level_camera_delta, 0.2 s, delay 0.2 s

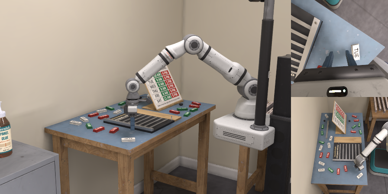R -66 614 1858, 0 100 -1, 1 -1 -100, 40. Base. Camera 669, 0 24 97, 100 0 0

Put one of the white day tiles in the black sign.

R494500480500496500500
